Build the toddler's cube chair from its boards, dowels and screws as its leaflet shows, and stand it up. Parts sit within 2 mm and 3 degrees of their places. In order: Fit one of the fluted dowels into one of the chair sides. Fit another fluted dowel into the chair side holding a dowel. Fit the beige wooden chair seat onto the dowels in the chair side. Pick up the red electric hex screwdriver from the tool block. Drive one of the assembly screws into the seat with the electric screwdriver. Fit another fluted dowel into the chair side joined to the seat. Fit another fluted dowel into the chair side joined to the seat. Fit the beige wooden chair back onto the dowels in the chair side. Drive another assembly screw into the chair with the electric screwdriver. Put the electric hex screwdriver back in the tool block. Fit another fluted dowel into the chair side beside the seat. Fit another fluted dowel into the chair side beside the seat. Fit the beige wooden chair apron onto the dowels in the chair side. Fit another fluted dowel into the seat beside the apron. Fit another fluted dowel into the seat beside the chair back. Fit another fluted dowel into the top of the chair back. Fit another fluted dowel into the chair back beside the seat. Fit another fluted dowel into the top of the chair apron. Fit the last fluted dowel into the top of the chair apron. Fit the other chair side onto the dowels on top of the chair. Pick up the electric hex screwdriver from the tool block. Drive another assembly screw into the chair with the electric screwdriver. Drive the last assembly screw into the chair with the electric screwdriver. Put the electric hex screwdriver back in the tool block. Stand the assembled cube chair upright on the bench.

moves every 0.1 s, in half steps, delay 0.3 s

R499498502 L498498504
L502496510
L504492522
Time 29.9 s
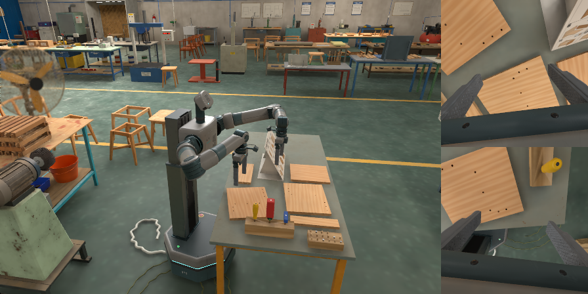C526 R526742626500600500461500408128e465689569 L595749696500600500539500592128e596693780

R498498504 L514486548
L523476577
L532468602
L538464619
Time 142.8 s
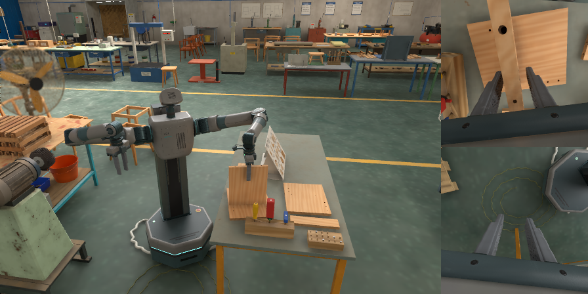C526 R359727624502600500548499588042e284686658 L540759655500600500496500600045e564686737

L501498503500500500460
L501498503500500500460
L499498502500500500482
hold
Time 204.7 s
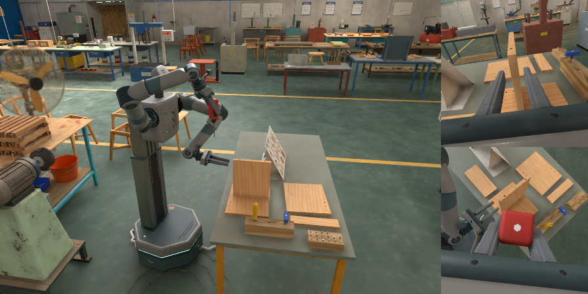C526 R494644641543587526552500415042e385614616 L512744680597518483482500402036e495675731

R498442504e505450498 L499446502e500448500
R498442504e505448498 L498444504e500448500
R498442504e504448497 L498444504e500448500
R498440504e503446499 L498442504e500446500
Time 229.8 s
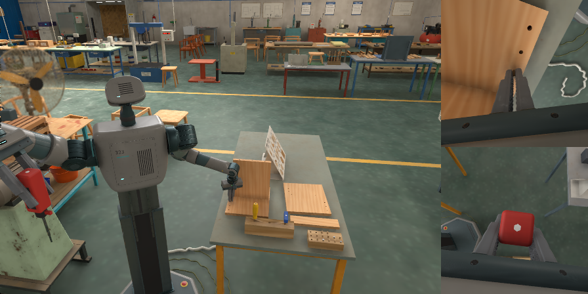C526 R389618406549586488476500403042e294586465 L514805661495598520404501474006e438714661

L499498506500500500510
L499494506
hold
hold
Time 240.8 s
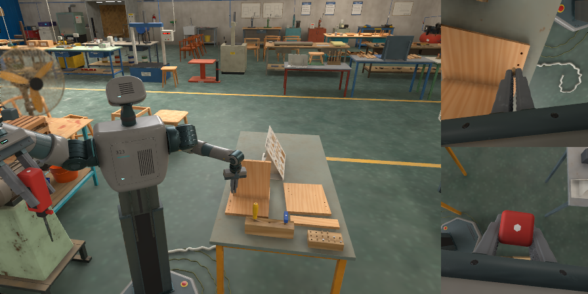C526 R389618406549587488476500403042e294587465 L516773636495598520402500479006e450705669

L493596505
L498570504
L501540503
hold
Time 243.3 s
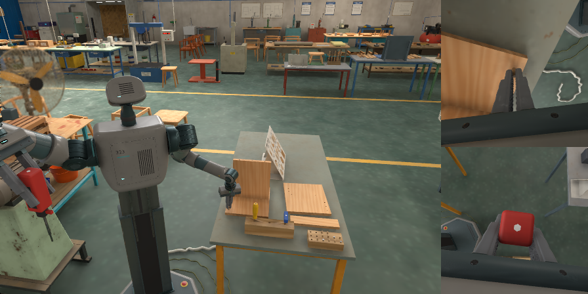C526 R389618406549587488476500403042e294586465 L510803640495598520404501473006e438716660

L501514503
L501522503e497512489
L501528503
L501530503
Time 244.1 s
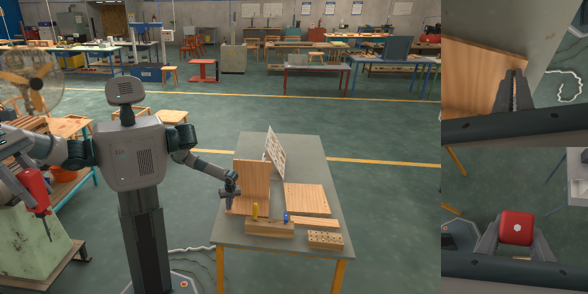C526 R388618406549586488476500403042e294586465 L510805640495598521404501474006e438718658

L499498502
L501496503
hold
L499496502
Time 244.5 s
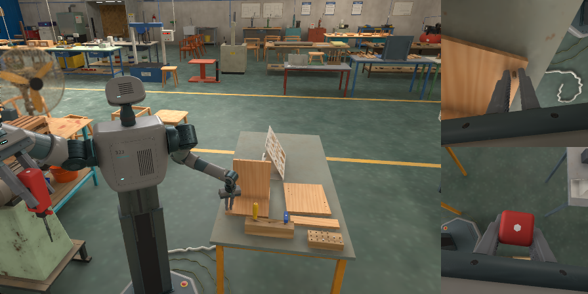C526 R389618406549587488476500403042e294586465 L510806640495598520404500474016e438718658

L499486502
L501470503
L501440503
L501410503e499466524
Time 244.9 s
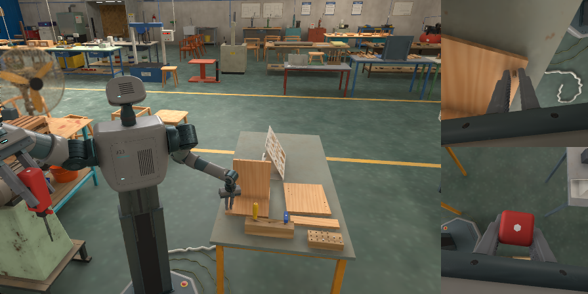C526 R389618406549587488476500403042e294586465 L510805640495598520404500474016e438717659

L499386502e500458531
L497372501e505452534
L499364502e509444539
L499364502e516440538
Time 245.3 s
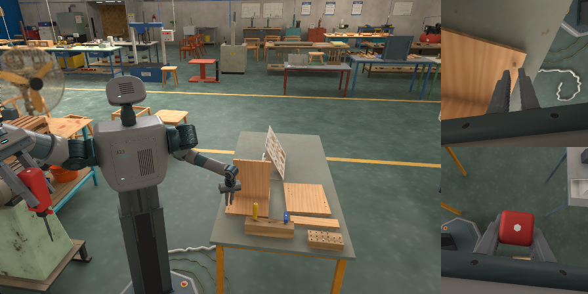C526 R389618406549587488476500403042e294586465 L510794640495598520404501474016e438713662

L498370504e517442536
L499382502
L498406504
L499434502
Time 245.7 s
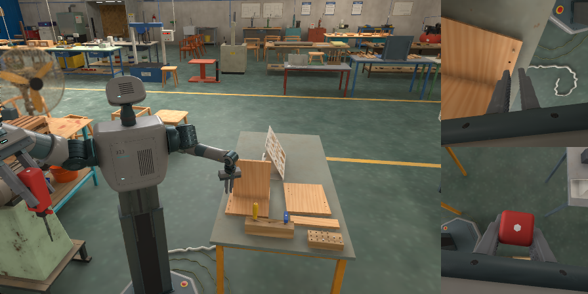C526 R389618406549587488476500403042e294586465 L510771640496598520404501474016e439705668

L499466502e510488507
L501486503e504500500
hold
hold
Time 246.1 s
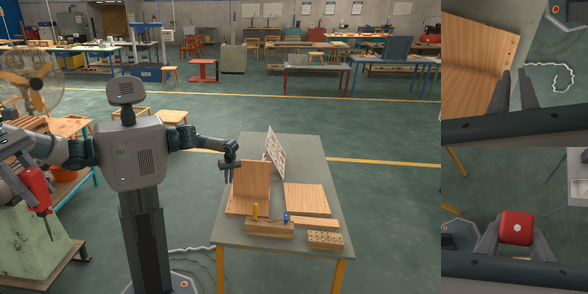C526 R389618406549587488476500403042e294587465 L510756640495598520404501474016e442696673

hold
hold
B496501506
B490504516
L500500504 B482506528
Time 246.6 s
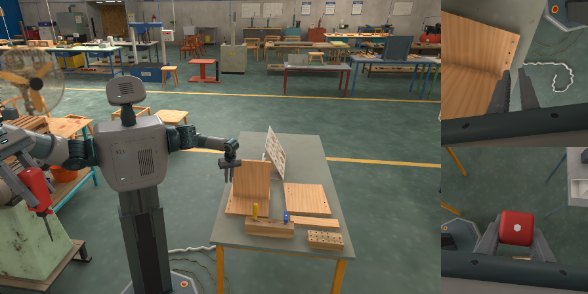C526 R389618406549587488476500403042e294586465 L510755640495598520404500474016e442696673

L501502507500500500500 B474508538
B467510549
B461511558
B456512566
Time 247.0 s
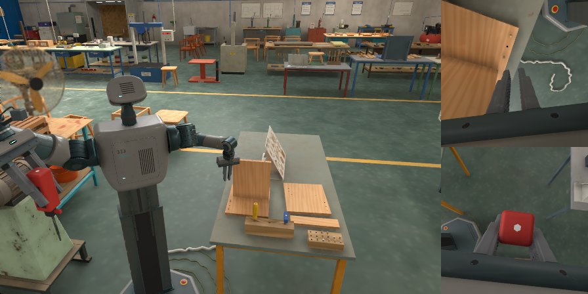C526 R396619409549586491481501402042e298587465 L506755648494598520405500469016e437696679

B452513572
B450514576
B448514579
B447514581
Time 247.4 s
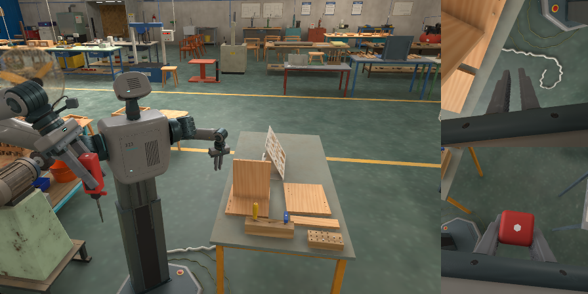C526 R421618429550587498497500400042e315586467 L490755683491598519411500454016e417696700

B447514580
B448513577
L497498501 B451513573
B456512567
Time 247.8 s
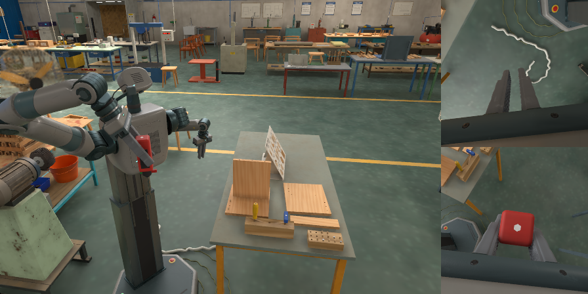C526 R449618461549587510520500402042e338586473 L459755724487598516424500435016e383696724

B461511560
B467510551
B473508541
B480506530
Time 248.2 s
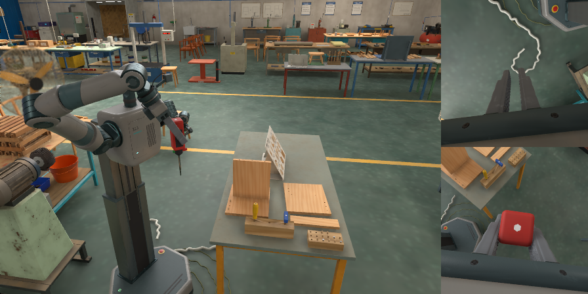C526 R468618497546587520540500409042e357586484 L421755755484598512440500420016e347696739

B488504519
hold
hold
hold
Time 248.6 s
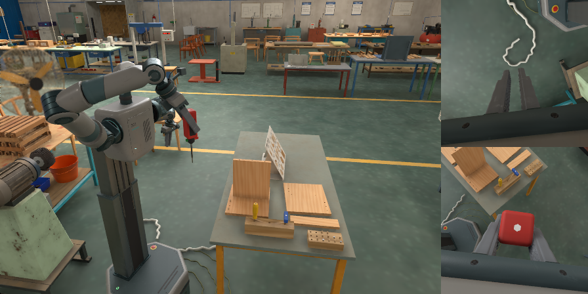C526 R475618519543587526552500414042e367586493 L396755769483598510450500413016e325696744

hold
hold
hold
L508504502500502500540
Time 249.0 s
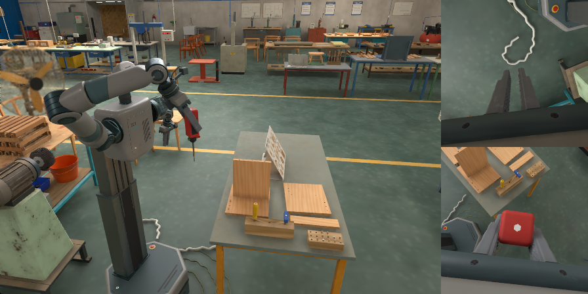C526 R477618520543587527553500415042e368586493 L393755770482598510451500413016e323696745

L522506500502506501540
L551514497505512503540
L574522496509518505540
L599530495511524506540
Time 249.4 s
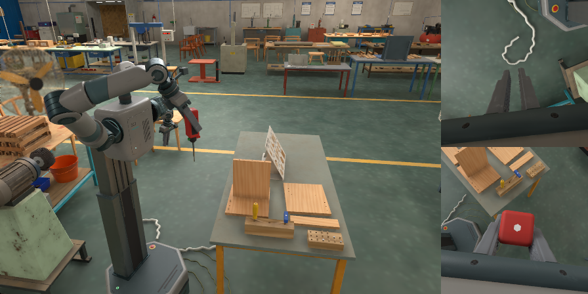C526 R476618521543586526553500415042e368586493 L394755770482598511451500413028e323696745

L614532494512526506531e614552575
L623534494512528506500e627554573
L625534493513530505500e635532579
L625534493513530505500e643502590
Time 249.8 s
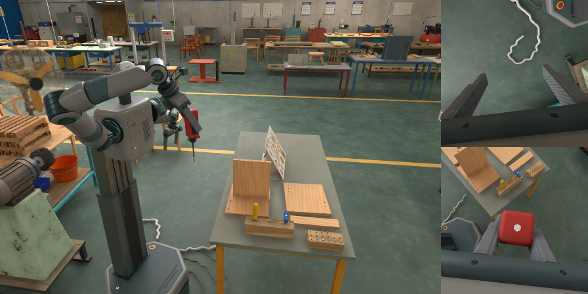C526 R476618520543586527553500415042e368586493 L405758769481597516443503418108e333701753

L624534490513530505500e654476598
L624534490513530505500e667462595
L624534490512530506500e672456585
L624534490511530506500e686444572
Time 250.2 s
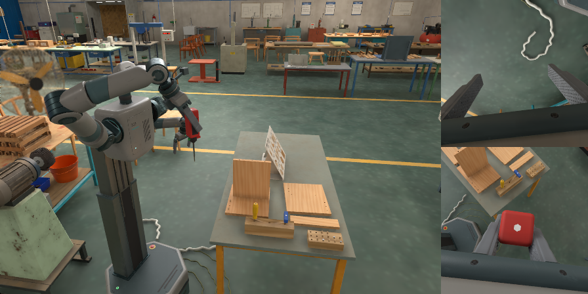C526 R477618521542587526553500415042e368586493 L426765768481594527430507429127e356707767

L624534490511530506500e697432559
L625534488512530504500e702428541
L623532489511530506500e705422523
L611528490509526505500e682430504
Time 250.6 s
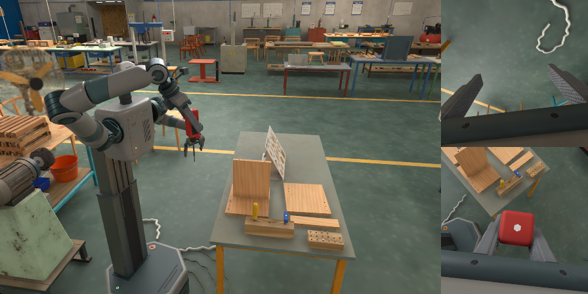C526 R477618521543587526553500415042e368586493 L448771766483591539418509443127e386700782

L596522493507522504500e650450488
L584520494508520502500e601490478
L584520494508520502500e567534467
L591524493507522504500e546566459
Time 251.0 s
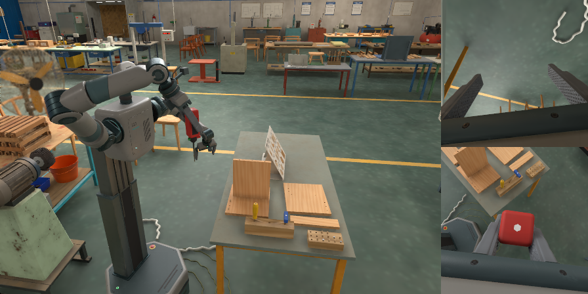C526 R477618521542587526553500415042e367586493 L469777764487587548409509459127e421688787

L601526492509524505500
L614530489511528506500
R498498499 L622530487513530505500
L627532485513530505500e573558430
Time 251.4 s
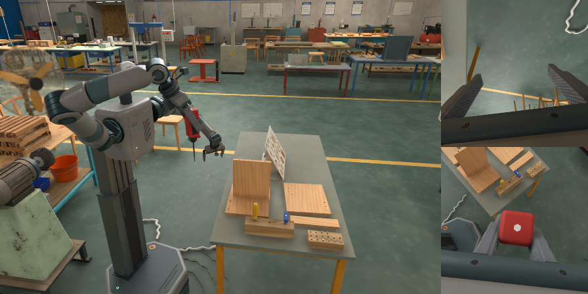C526 R477618521543587526553500415042e367586493 L485781763491584554405509471127e436691782

L627532485513530505500e585534431
L629532486513530505500e594516432
L628532488513532505500e590512430
L629532486512532504500e586512425
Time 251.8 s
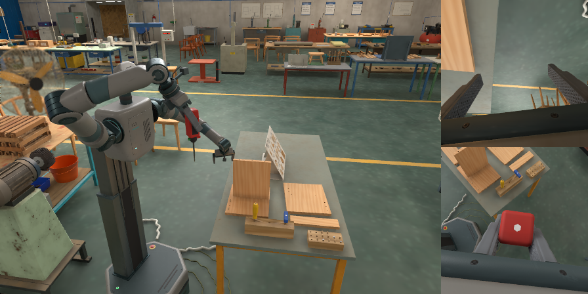C526 R477618521542587526553500415042e367586493 L505787761497579561401506487127e446704772

L622534487512530504500e578512423
L606540487510526503500e569516423
L577544490508520502500e553516433
L543542495e534514452
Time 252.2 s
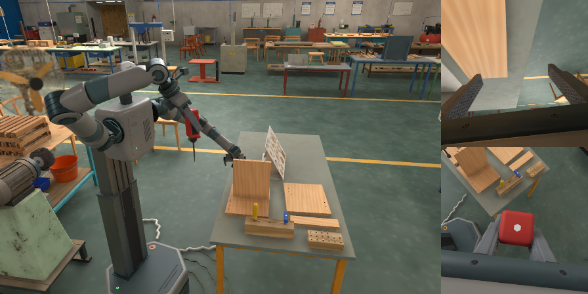C526 R477618521543587526553500415042e367586493 L527793759505574567400502505127e461706759

L517532498e517508471
L501520498
hold
hold
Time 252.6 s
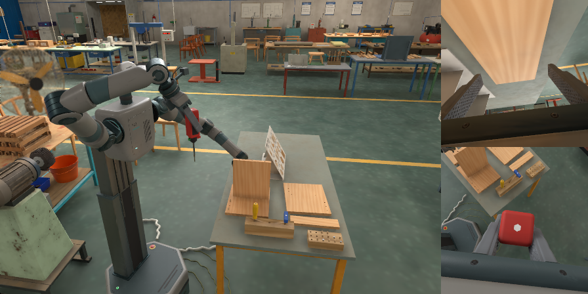C526 R477618521542587526553500415042e367586493 L543800758512571570401499517127e471709748

hold
hold
hold
hold
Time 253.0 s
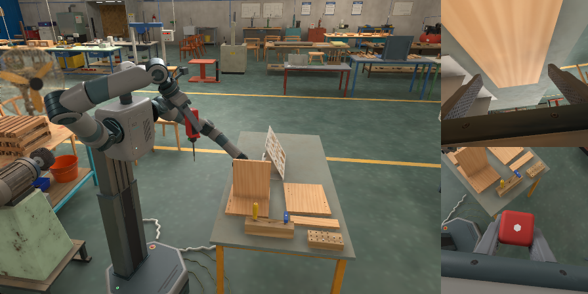C526 R476618521543587526553500415042e367586493 L543803757513571570402500518127e472709746

L497496501
L496496500
hold
hold
L498496499
